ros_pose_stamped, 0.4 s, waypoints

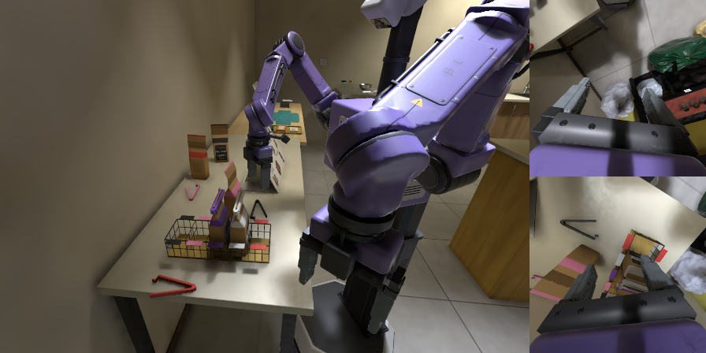R 414 -85 1051, 1 0 -100, -20 98 0, 78. L 440 419 1137, 0 0 -100, -51 86 0, 94. Base. Camera 610 603 1440, -27 -84 -47, -96 29 2
right_pose: {position: {x: 0.4136, y: -0.0846, z: 1.0507}, orientation: {x: -0.101, y: 0.995, z: 0.000, w: 0.004}}
right_gripper: {position: 0.0781}
left_pose: {position: {x: 0.4400, y: 0.4193, z: 1.1372}, orientation: {x: -0.267, y: 0.964, z: -0.001, w: 0.001}}
left_gripper: {position: 0.0940}
base: {forward: 0.0000, left: 0.0000, turn_left: 0.000}

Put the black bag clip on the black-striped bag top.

right_pose: {position: {x: 0.3784, y: -0.1189, z: 0.9988}, orientation: {x: 0.340, y: 0.941, z: 0.000, w: 0.002}}
left_pose: {position: {x: 0.4404, y: 0.4194, z: 1.1370}, orientation: {x: -0.267, y: 0.964, z: -0.001, w: 0.001}}
